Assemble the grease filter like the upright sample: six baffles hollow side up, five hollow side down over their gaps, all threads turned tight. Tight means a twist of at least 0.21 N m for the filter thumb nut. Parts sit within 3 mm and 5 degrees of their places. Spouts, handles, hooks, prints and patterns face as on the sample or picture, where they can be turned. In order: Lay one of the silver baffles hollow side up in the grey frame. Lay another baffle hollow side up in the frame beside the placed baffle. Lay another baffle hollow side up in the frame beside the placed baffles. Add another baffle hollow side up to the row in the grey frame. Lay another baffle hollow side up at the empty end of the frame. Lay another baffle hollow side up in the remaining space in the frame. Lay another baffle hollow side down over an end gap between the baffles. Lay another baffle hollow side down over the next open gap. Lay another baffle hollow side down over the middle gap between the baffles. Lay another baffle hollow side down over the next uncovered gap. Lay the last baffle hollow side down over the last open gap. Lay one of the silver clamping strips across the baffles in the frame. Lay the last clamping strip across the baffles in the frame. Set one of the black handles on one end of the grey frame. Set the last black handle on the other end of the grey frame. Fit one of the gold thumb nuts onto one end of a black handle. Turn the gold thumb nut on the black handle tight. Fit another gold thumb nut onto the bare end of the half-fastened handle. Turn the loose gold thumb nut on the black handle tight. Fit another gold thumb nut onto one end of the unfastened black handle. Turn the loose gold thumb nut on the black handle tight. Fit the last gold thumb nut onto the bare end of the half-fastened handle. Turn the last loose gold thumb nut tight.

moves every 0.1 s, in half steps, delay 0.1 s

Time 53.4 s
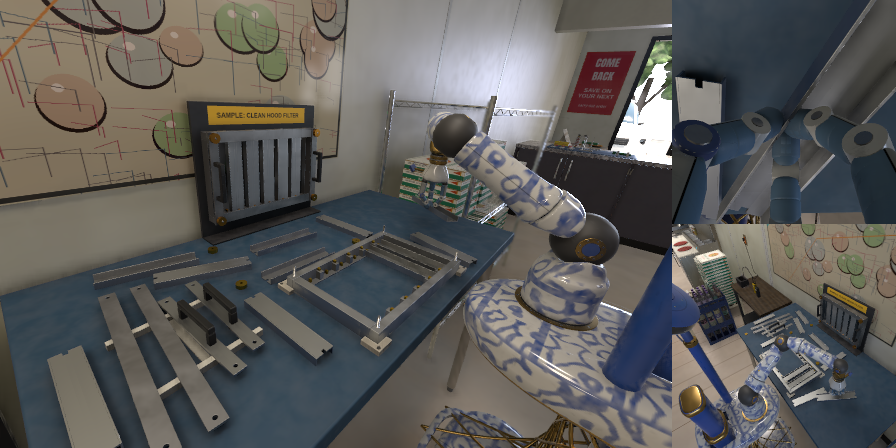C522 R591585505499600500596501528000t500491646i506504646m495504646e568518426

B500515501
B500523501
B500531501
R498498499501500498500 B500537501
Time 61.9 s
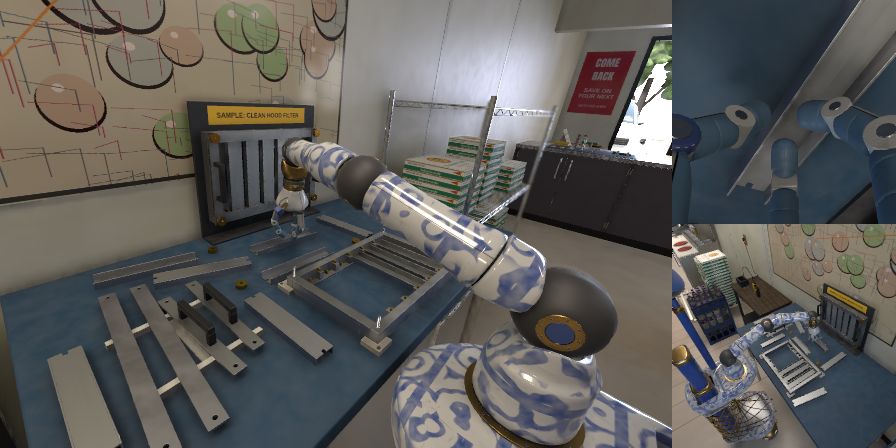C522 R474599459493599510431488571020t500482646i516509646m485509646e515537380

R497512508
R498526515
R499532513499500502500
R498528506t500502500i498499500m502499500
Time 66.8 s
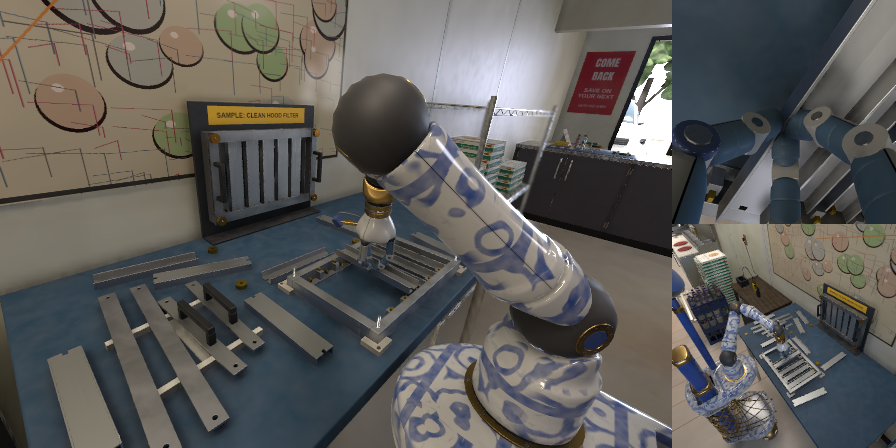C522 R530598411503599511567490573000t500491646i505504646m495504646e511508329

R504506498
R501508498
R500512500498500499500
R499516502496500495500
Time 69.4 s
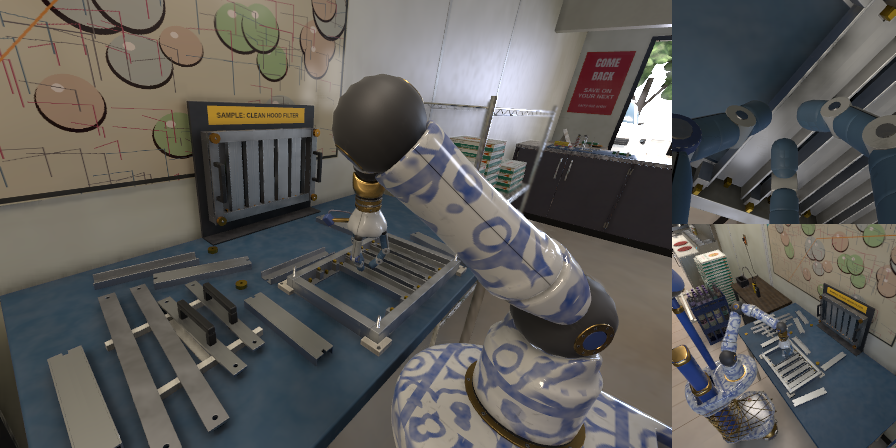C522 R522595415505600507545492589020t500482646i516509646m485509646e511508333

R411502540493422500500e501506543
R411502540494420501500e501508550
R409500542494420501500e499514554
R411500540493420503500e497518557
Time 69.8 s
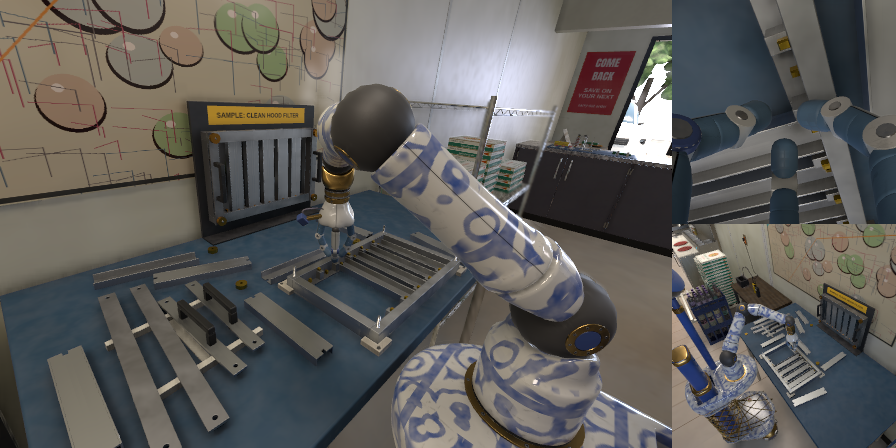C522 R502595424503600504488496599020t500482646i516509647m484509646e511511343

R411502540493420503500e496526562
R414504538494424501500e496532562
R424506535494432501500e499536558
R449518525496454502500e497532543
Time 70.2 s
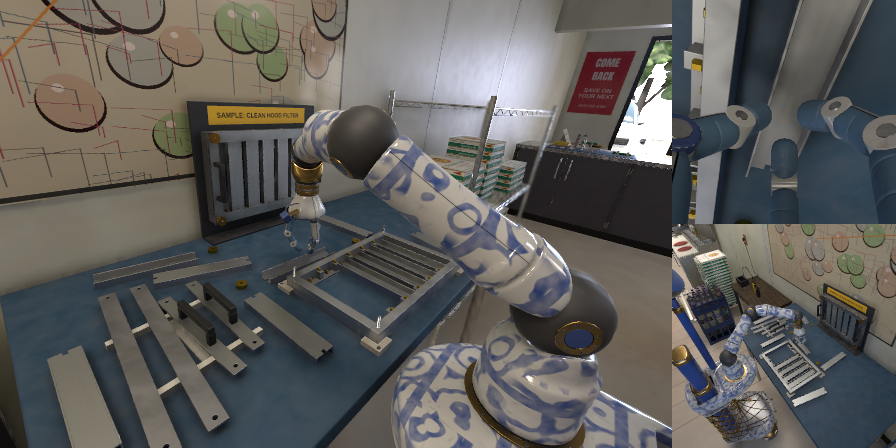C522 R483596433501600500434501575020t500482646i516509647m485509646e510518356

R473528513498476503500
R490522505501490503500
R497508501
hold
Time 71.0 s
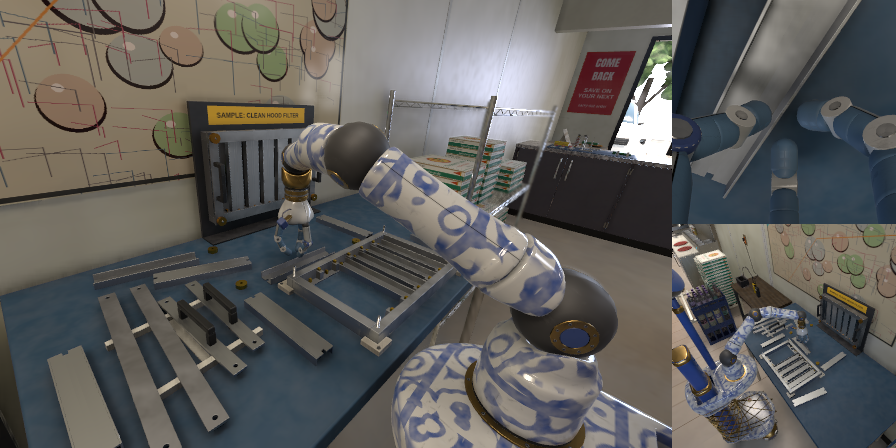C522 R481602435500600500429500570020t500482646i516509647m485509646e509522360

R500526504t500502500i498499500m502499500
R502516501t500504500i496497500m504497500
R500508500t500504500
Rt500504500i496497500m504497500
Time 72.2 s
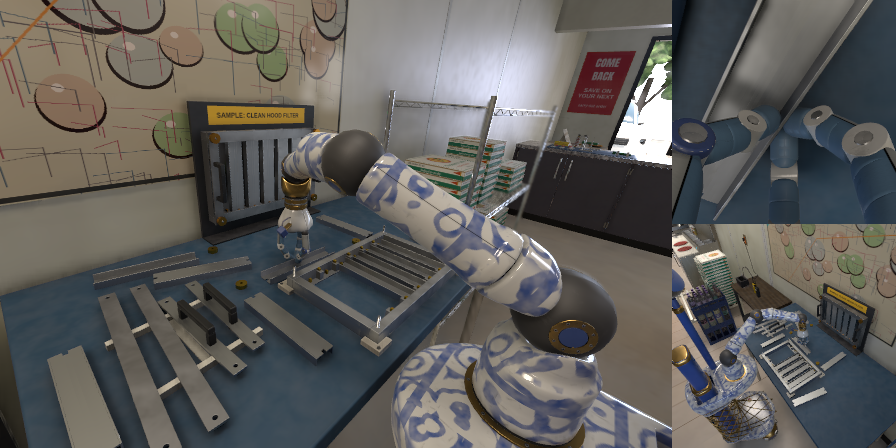C522 R481606435500600500429500570000t500490646i506504646m494504645e508524361

R500476500
R500470500i481488485
R500472500
R500482500
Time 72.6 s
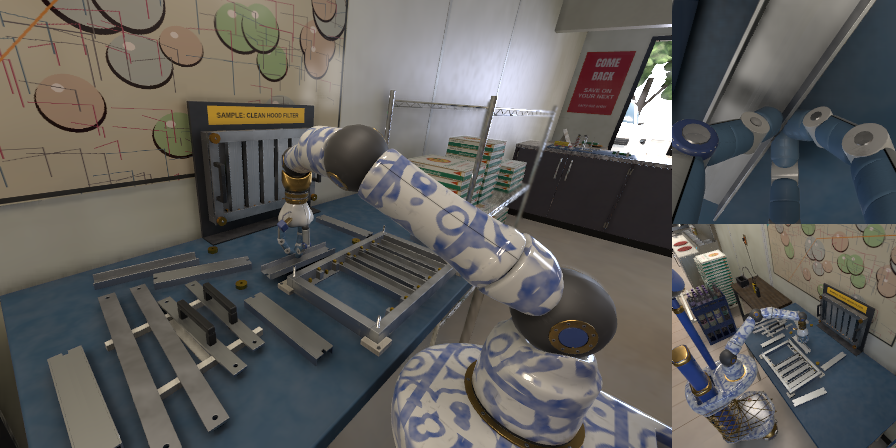C522 R481601435500600500429500570000t500491646i505504645m494504645e509522360

hold
hold
hold
R501474498500504500500
R506446494500510500500e506482490
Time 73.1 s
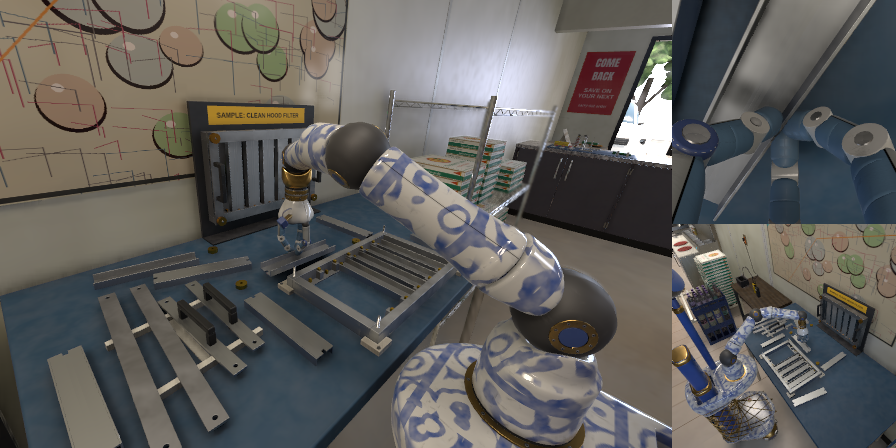C522 R481598435500600500430500571000t500491646i505504645m494504645e510521360

R521432478497526501500e511466471
R539434461496544502500e514450455
R552454448496560502500
R558480442497568501500
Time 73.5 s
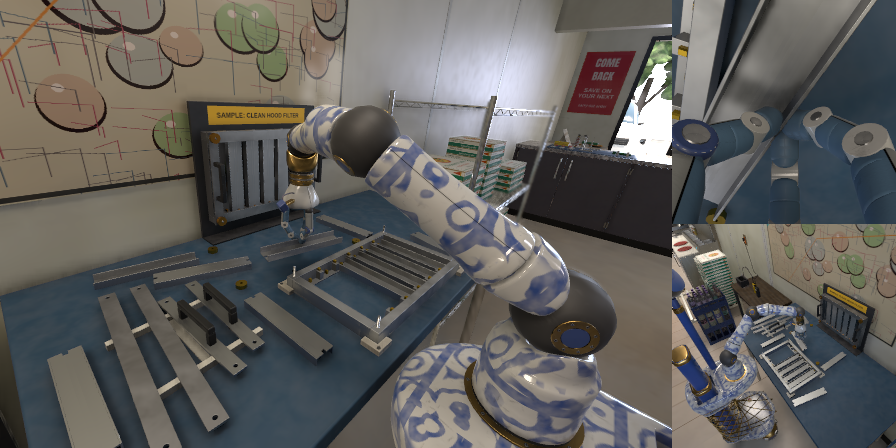C522 R486586429498600499448500586000t500491646i505504645m494504645e513511351

R557496439496570500500
R560498439494570501500e512470436
R561498437496572502500e510476435
R561500437496572500500
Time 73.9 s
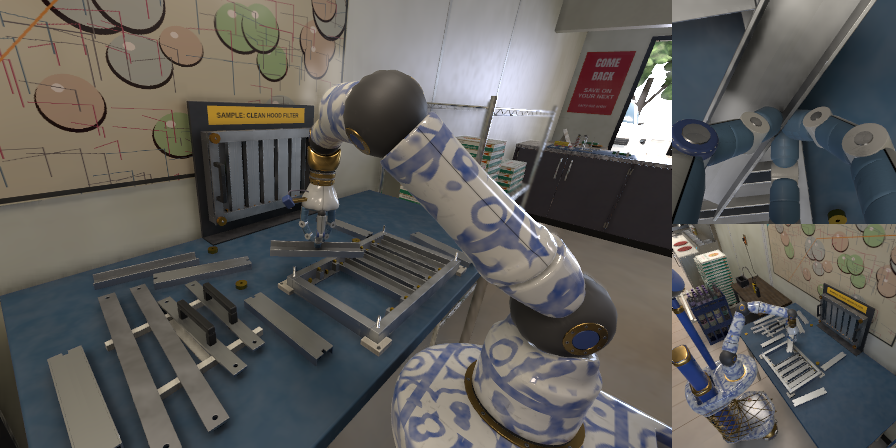C522 R499585416495600498497502600000t500491646i505504645m494504645e516504337

R560500439496570500500
R559502440494570501500
R558516442494568501500e506494445
R551532449497560501500e496508455
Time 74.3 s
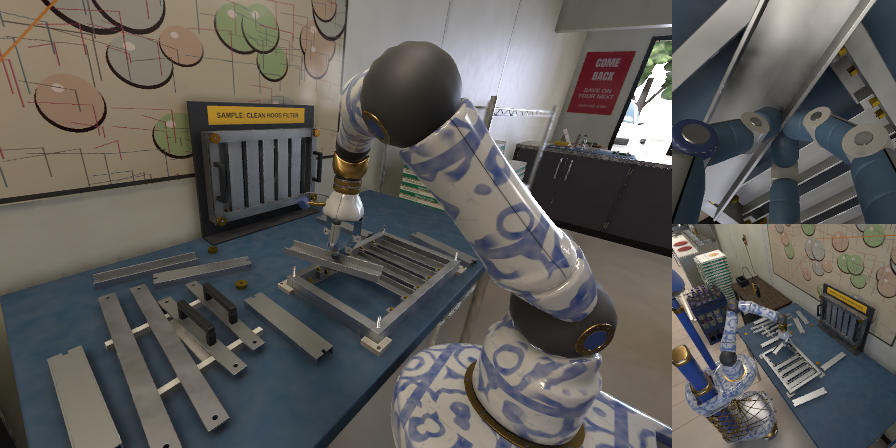C522 R512587402492600497552506585000t500491646i505504645m494504645e519500325

R533546466498538499500
R514548485498516499500
R505532496
hold
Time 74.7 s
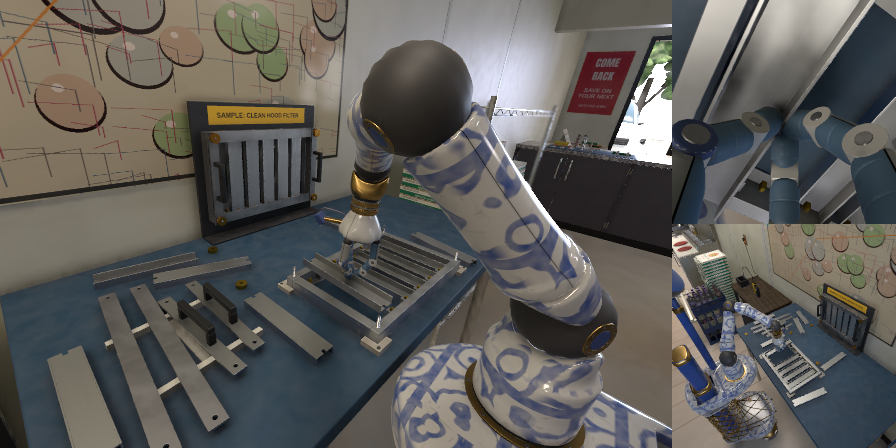C522 R517596397492600498566507575000t500491646i505504645m494504645e517502323

hold
hold
hold
hold
R500504500
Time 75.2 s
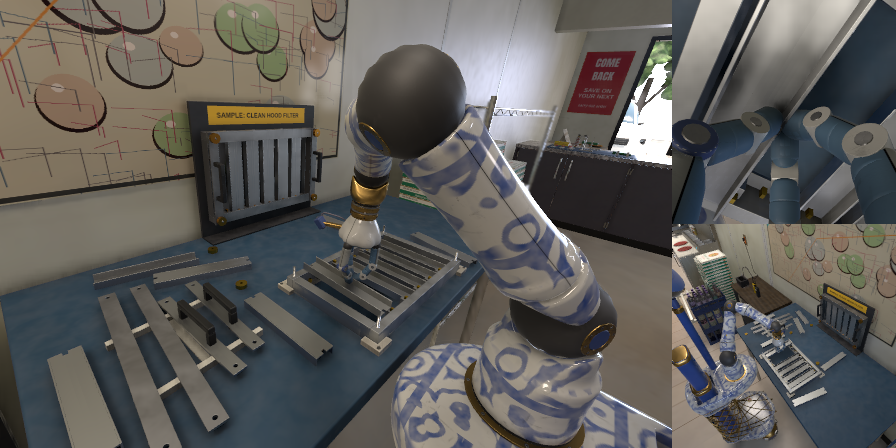C522 R517596397492600498566507575000t500491646i505504645m494504645e517502323

R499508502
R501510503
R502508501
R502508497
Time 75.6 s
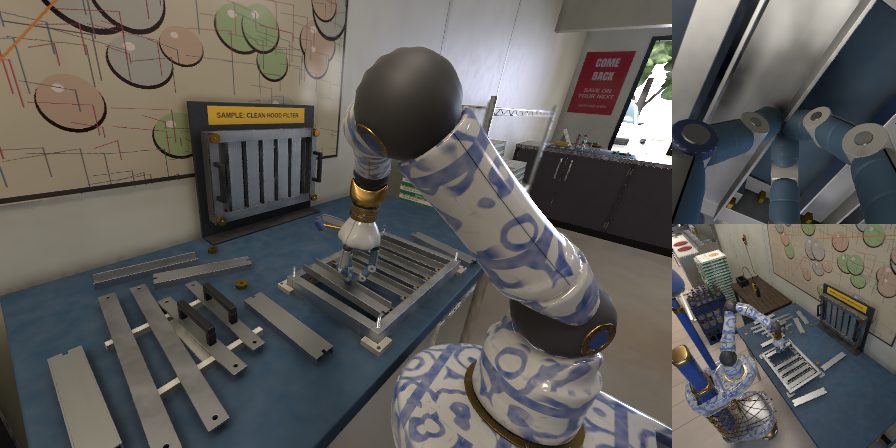C522 R517598397492600498566507575000t500491646i505504645m494504645e516503324

R503506495
R504508498498500499500
R502512501497500498500
R499516502495500497500
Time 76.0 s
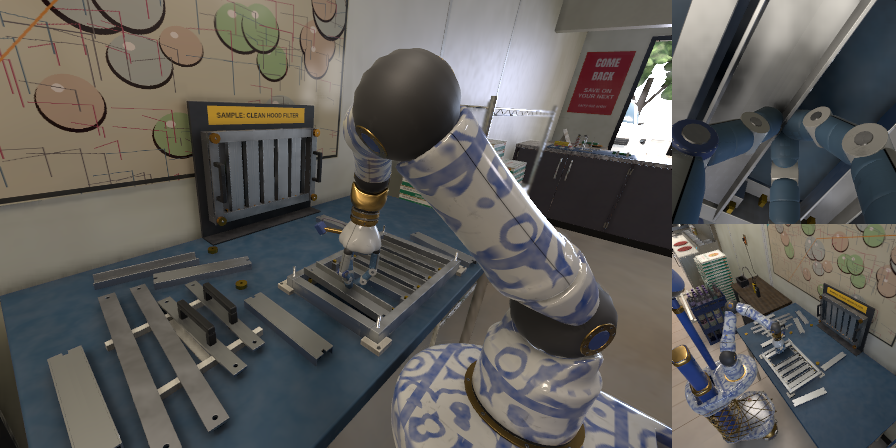C522 R517600397492600497566507575000t500491646i505504645m494504645e515504325

R497518501494500494500
R499518502
R499518502
R500516500
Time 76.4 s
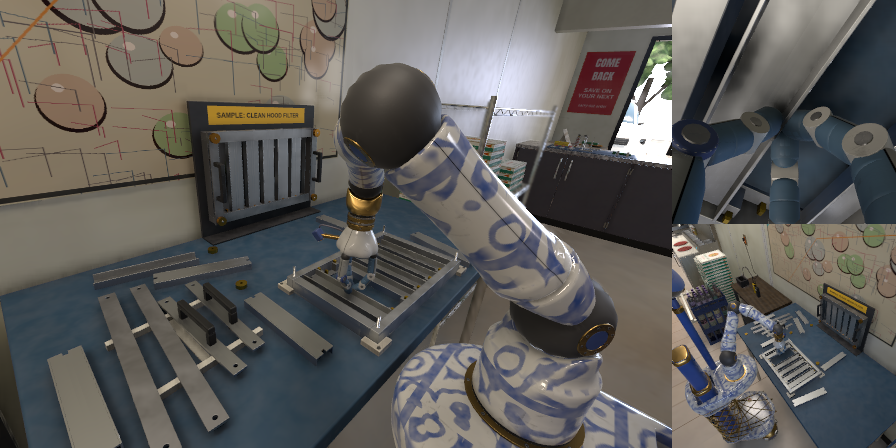C522 R517604397496600494566507575000t500491646i505504645m494504645e513506327

R500514500
hold
hold
R500500500
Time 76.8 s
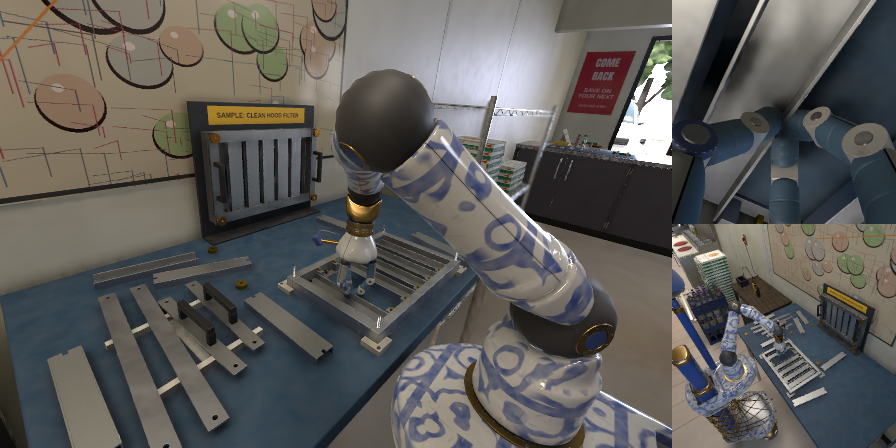C522 R517606397495600494566507575000t500490646i505504646m494504645e512507328

hold
Rt500512493i486491490m514491490
Rt500504498i495497497m505497497
R500498500t500499500i501500500m499500500
Rt500499500i501501500m499501500
R500496500t500499500i501501500m499501500
R500492500t500498499i502501499m498501499e497504498
R500488500t500497499i502501499m498501499
R500482500m498501500
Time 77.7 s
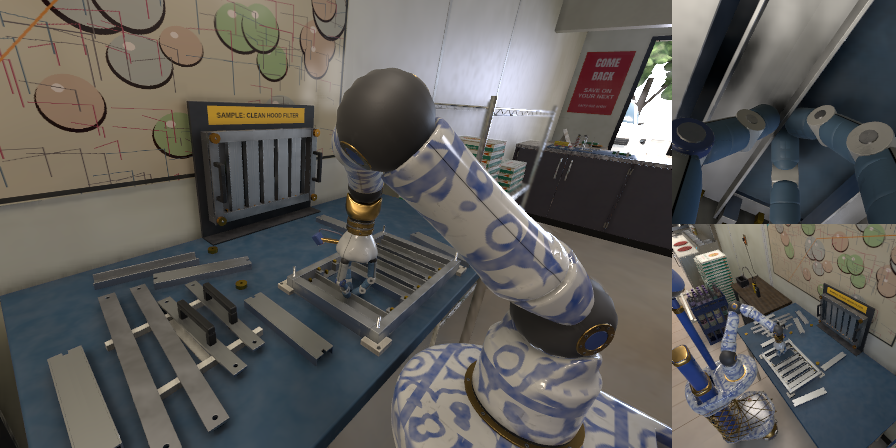C522 R517605397495600494566507575005t500487646i508506645m492506645e512507327

R500474500t500499500i503501501m497501501
R500462500i504501501m497501501
R500460500t500500501m497501501
R501474498498500499500
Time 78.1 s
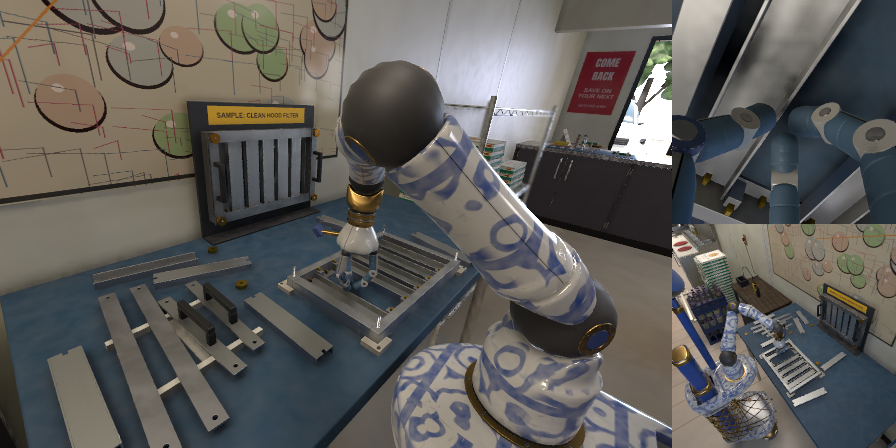C522 R517597397495600494566508575011t500486646i511507646m489507646e515504325

hold
hold
hold
B500504499
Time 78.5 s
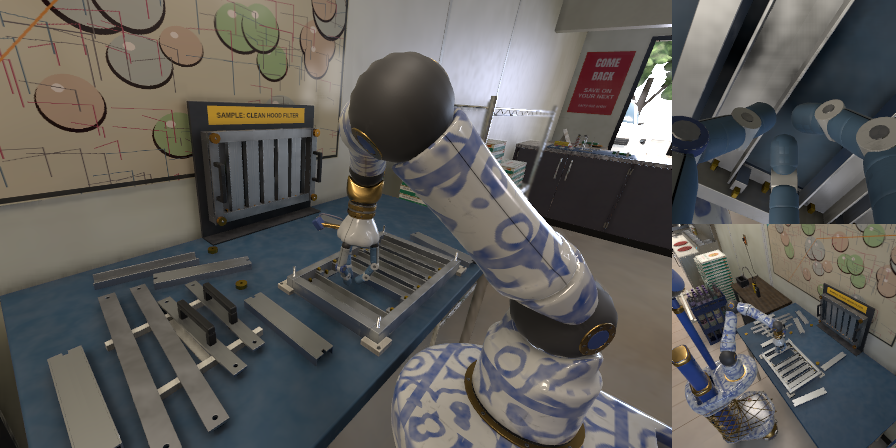C522 R517596397496600494566508574013t500485647i512507646m488507646e515504325

B500512497
B500520495
R498498499 B500522494
B500515496
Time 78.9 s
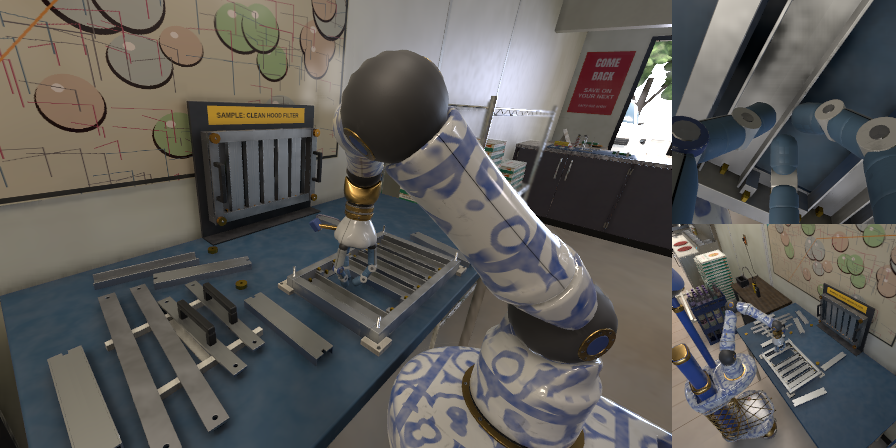C522 R514596393496600494567508574013t500486647i512507646m488507646e511504320

hold
hold
hold
hold
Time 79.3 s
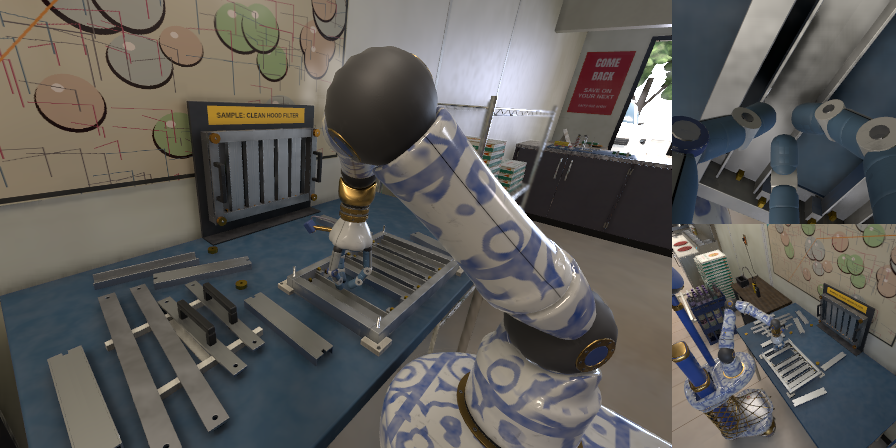C522 R513596392496600494567508573013t500486647i512507646m488507646e510504320

hold
hold
R485490505498482499500t500496500i503502501m497502501
R469482512496460500500
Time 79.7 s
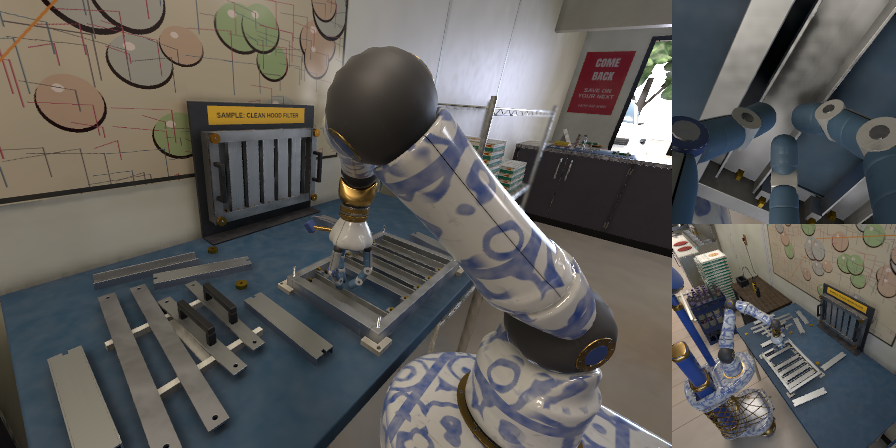C522 R511595392496600493564508577014t500485647i513508646m487508646e510503320

R452474517494440499500t500497500
R438470521491424499500e498502534
R433472522490414496500i501500500m499500500e492512540
R430476523490412494500e488516542
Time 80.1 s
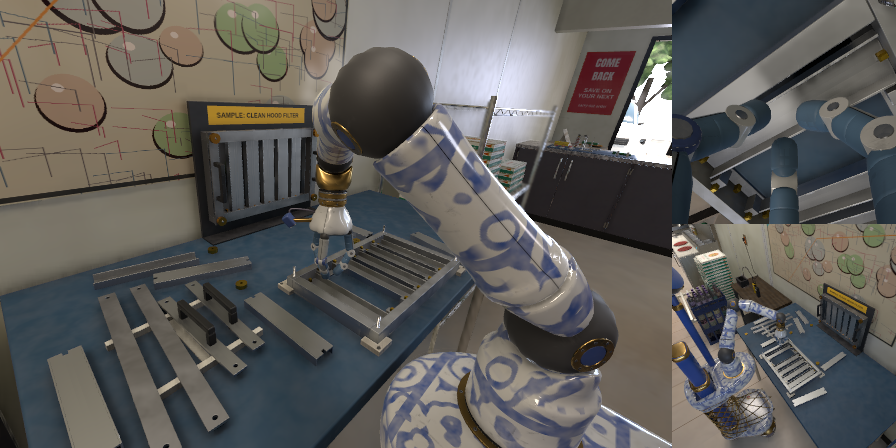C522 R500589396503599487516512598019t500482647i515509647m485509647e510504327

R430480523491412495500e485522540
R430486523491414495500e481528538
R430494523493414493500e478534536
R428498522494412491500e476538535
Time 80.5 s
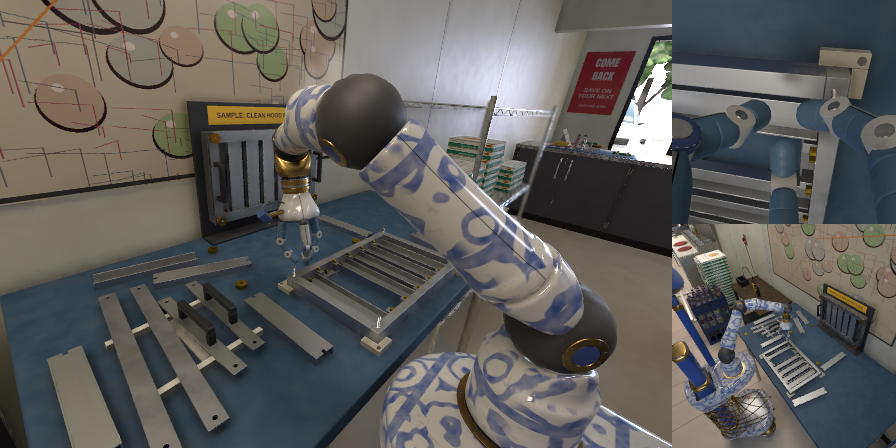C522 R485586401518598488455519587020t500482647i516509647m484509647e506510335

R429500520494412491500e478540531
R431500521496412491500e480540525
R432500519498414492500e481538519
R432500519500414493500e482536515
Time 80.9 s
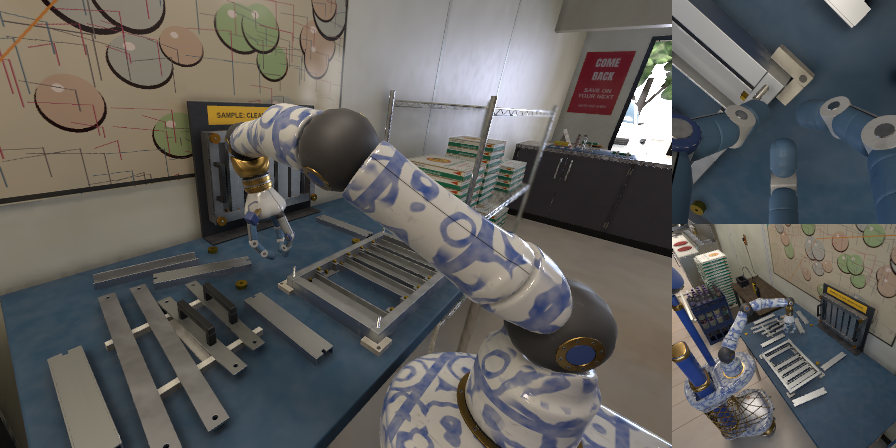C522 R470586406529596500413527541020t500482647i516509647m484509647e501519341

R432500519501412494500e483532508
R432500519502412492500
R432502519505412491500
R434502520506414494500
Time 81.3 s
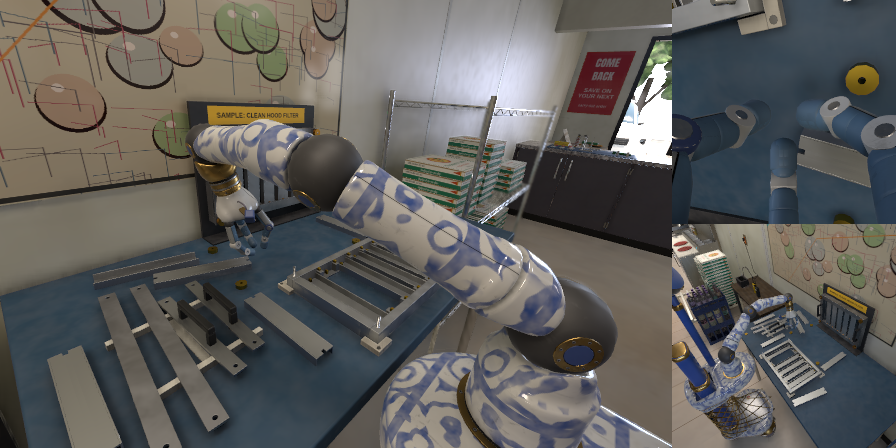C522 R456586412529593521408533480020t500482647i516509647m484509647e498526343

R434500520508414495500
R434498520509412496500
R434502520511412497500
R435506521511412497500e503484480
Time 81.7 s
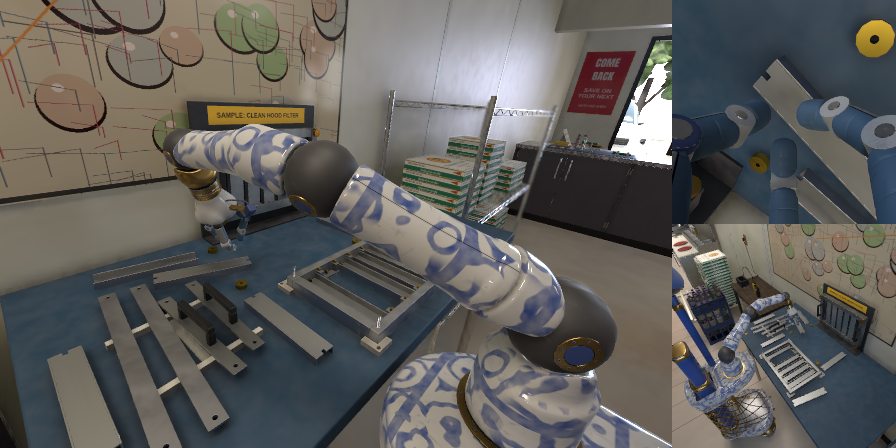C522 R439586417509590542445540426020t500482647i516509647m484509647e498525341

R435512521510412499500
R437518522511412502500
R438526525510412504500
R436532524510410504500
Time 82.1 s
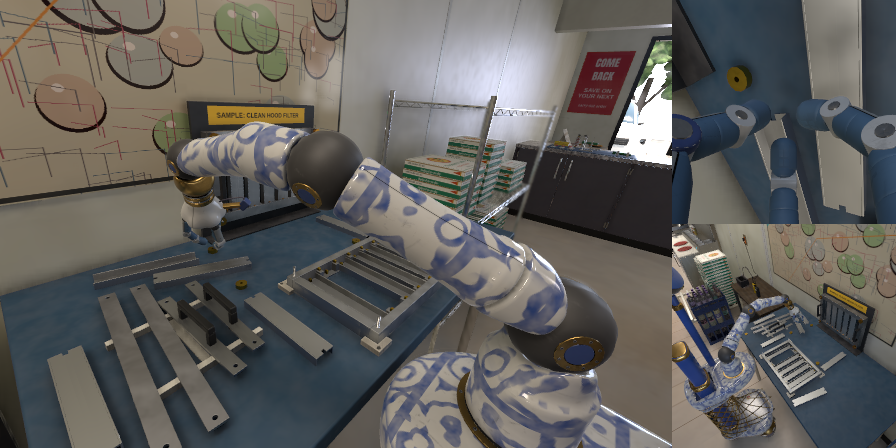C522 R426590422484588545493545411020t500482647i516509647m484509647e499523343

R439540523509414505500
R444542522507420507500
R458536519506438506500
R470528514503456507500
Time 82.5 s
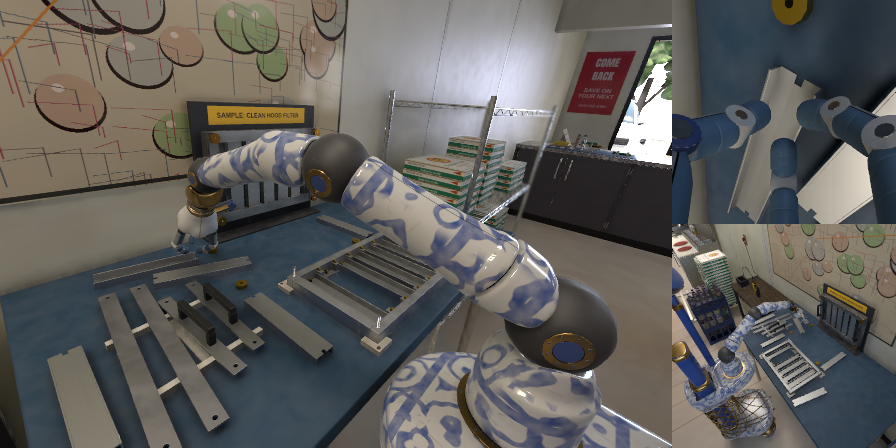C522 R413598426459585534541550424020t500482647i516509647m484509647e503527357

R484514507501476505500
hold
hold
hold
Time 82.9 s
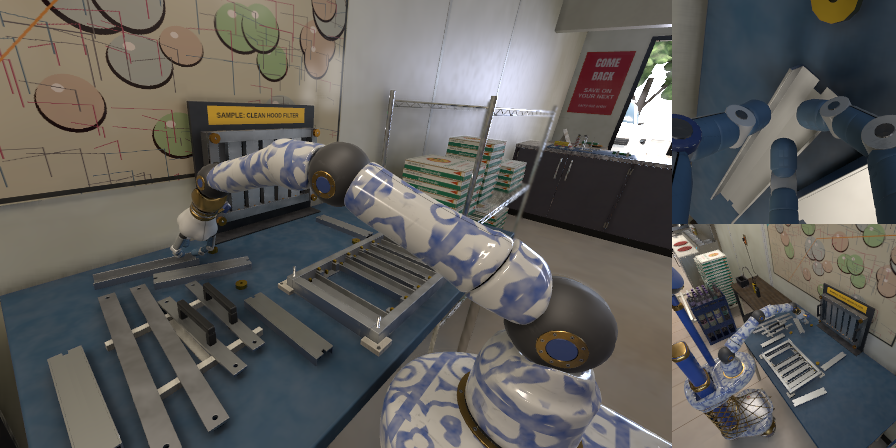C522 R411600427454583530548552429020t500482647i516509647m484509647e504529361

hold
R502500501
hold
R501500503
hold
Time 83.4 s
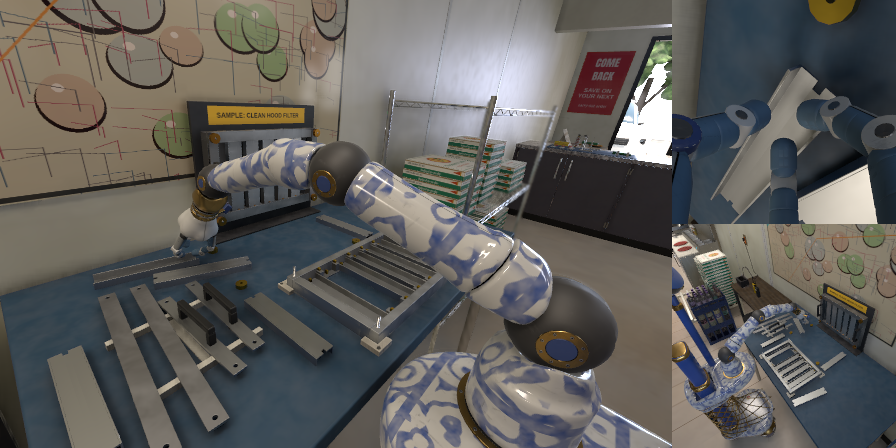C522 R411600427454583530547552429020t500482647i516509647m484509647e504529361

hold
hold
R495512509
R487524518502502501500
R483528520
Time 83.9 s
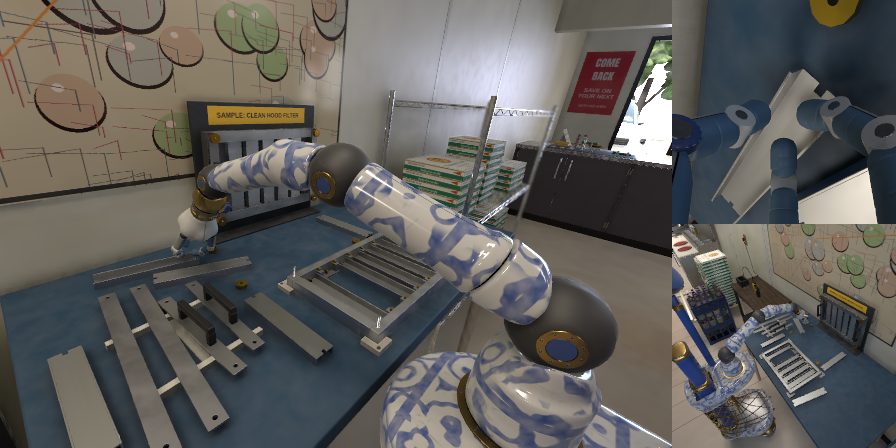C522 R411602428454583530547552429020t500482647i516509647m484509647e503533363

R487524513t500503500i497498500m503498500
R493516507t500505500i495497500m505497500
R496508502500500500500t500505500
R497506501t500505500i496499501m505497500
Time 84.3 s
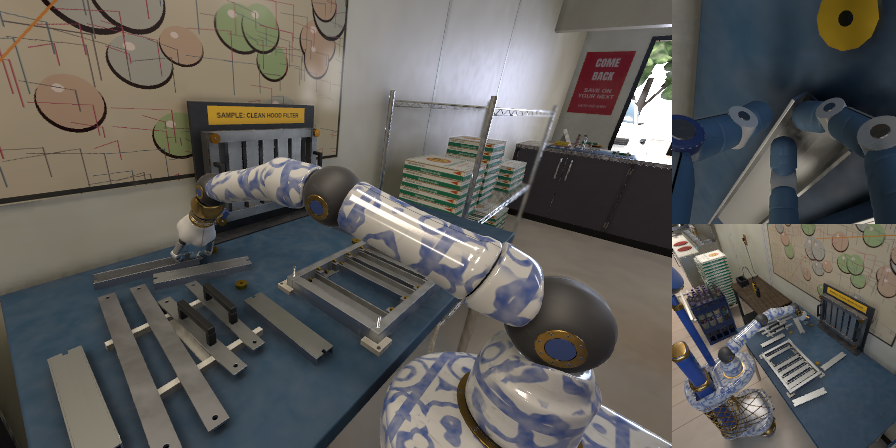C522 R408606431454583531547553429012t500485647i512506646m487507647e502539364

R497508501t500501500i496499501m505497500
Ri496498500m505497499
Ri496498500m506497499
Rt500504498i499500499m502499499
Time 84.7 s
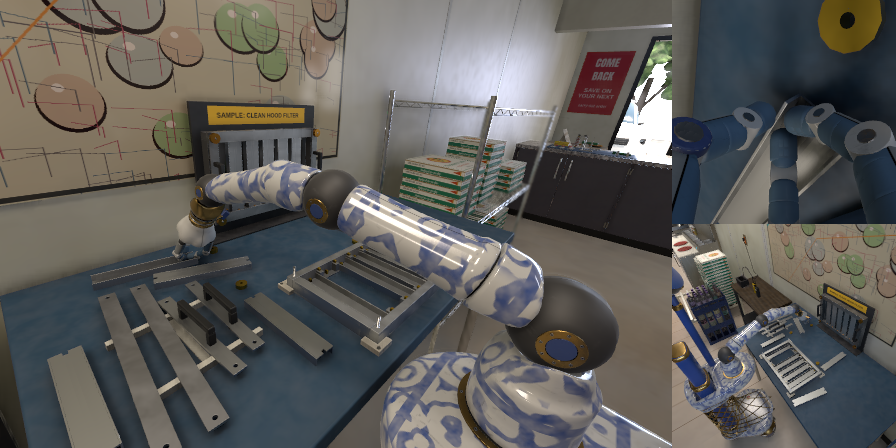C522 R408606431454583531547553429005t500485648i507504646m492504647e501540364

Rt500511495i492496495m509495494
Rt500517491i484492489m516491488
R504504500t500521489i480489485m521488484
R524504507
R546504517m519489485
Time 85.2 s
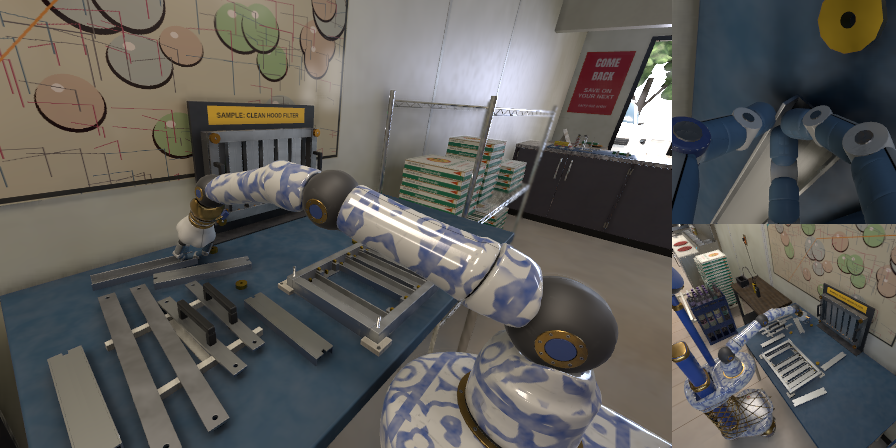C522 R408606432454583531547553429002t500486647i505503645m495503645e502538365

R564502523e539438521
R570502524e549438530
R569502521e553448532
R569502521e555454533
